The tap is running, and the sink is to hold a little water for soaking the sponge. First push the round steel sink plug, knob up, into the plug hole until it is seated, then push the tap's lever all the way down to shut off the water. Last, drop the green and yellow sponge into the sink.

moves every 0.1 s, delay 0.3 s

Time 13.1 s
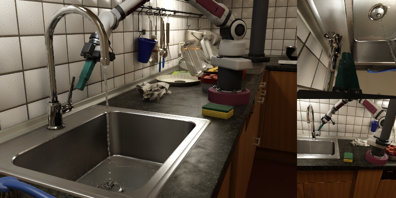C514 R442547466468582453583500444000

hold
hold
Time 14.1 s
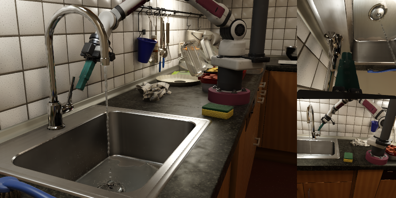C514 R442547466468582453583500444000

hold
hold
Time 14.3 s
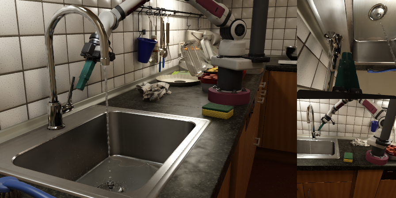C514 R442547466468582453583500444000

hold
hold
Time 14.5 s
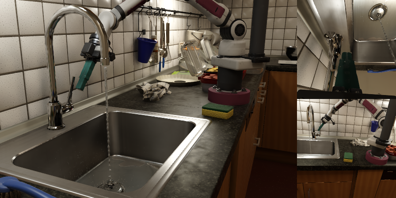C514 R442547466468582453583500444000

hold
hold
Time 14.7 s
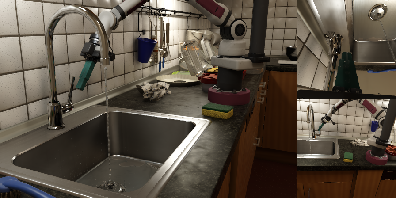C514 R442547466468582453583500444000

hold
hold
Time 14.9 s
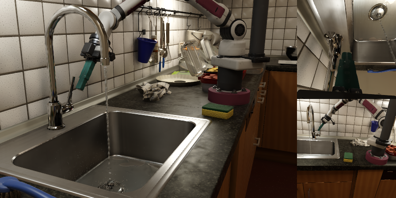C514 R442547466468582453583500444000

hold
hold
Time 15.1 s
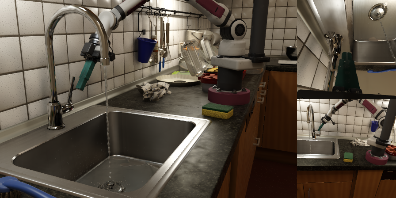C514 R442547466468582453583500444000

R498500502
R495500503
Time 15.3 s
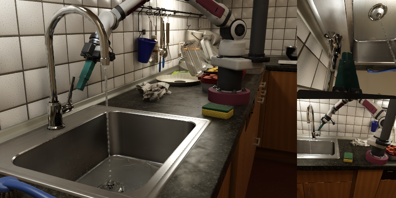C514 R442547466468582453583500444000

R493499503
R492499504
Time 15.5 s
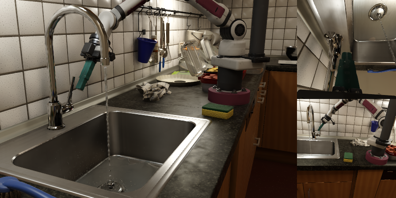C514 R441547466468582453583500444000

R491499504
R492500504
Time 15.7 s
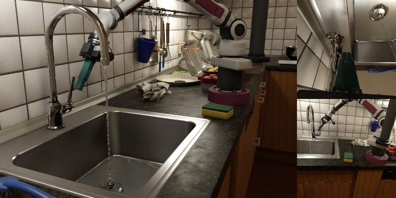C514 R440547467468582453583500444000

R491500504
R491500504
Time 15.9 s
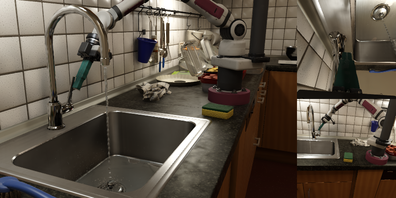C514 R438547468468582453583500444000

R491500504
R492501504
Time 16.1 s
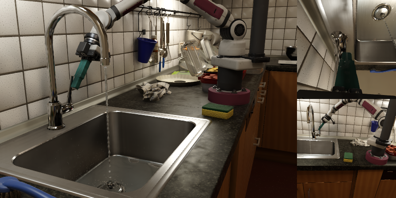C514 R436547468468582452583500444000

R494501503
R495501503
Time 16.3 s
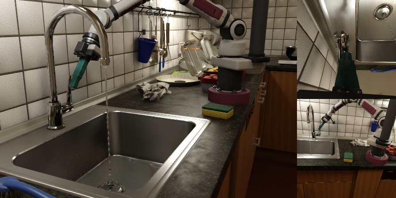C514 R435546469468582452583500444000

hold
hold
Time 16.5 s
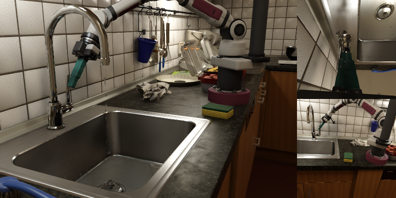C514 R433546470468582452583500444000

R497501502
hold
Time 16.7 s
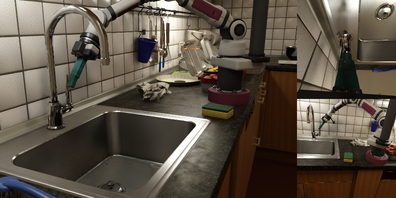C514 R433546470468582452583500444000

hold
R505501500502498501500
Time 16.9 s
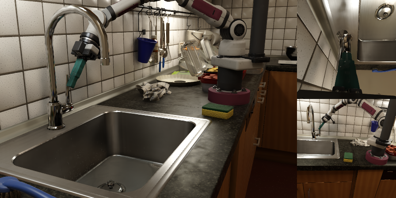C514 R433546470469582452583499444000

R515502499503495501510
R528502499504491500508
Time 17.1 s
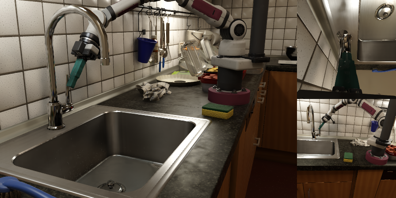C514 R433546470469582452583499445000

R538501501506487500512
R544502504507484500500
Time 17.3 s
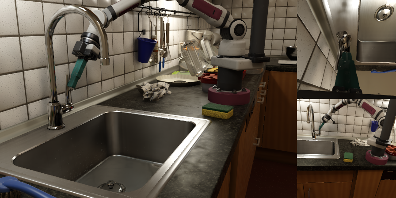C514 R436547470470583453585501448002

R547503506508483500514
R548503507508483500500
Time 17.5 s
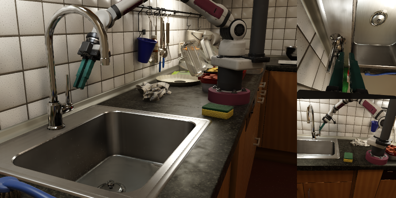C514 R444547470473584453590504456008

R549504507508483499508
R549504507508483499500
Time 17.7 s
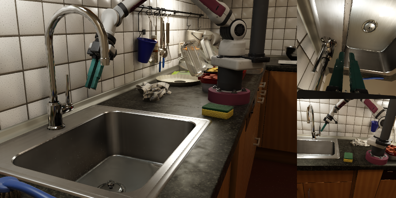C514 R454547472478587455594507468022

R548503508508483499508
R548503508509483499500
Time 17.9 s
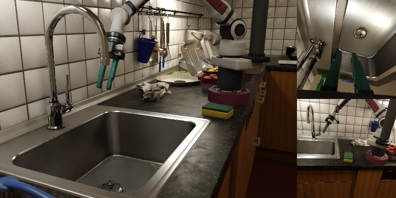C514 R465548473483589458598509480030

R548503508509483499509
R548503508508483499500
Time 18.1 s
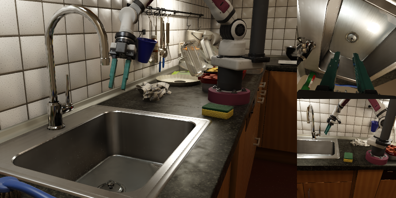C514 R475549475488591461599510493038

R548503508508483499508
R548503508508483499500
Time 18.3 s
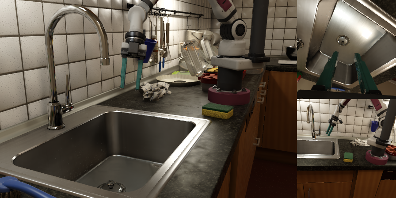C514 R485550477492594466599511506047

R548503508508483499508
R548503508508483499500
